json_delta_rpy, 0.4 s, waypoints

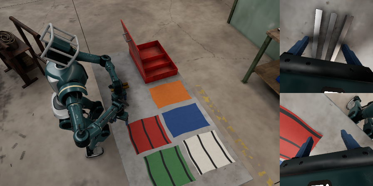R 300 -374 78, -1 -1 -100, -77 63 0, 80. L 352 -150 14, 0 0 -100, 95 32 -1, 96. Base. Camera 213 -1114 1319, 19 59 -78, 94 -34 -3

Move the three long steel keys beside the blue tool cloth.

{"right": {"position": {"x": 0.2, "y": 0.5, "z": 0.0}, "rotation": {"roll": 0.0, "pitch": 0.1, "yaw": 0.2}}, "left": {"position": {"x": 0.3, "y": 0.1, "z": 0.3}, "rotation": {"roll": 0.1, "pitch": 0.1, "yaw": -0.1}, "grip": 0.79}, "base": {"forward": -0.1, "left": 0.0, "turn_left": 0.0}}
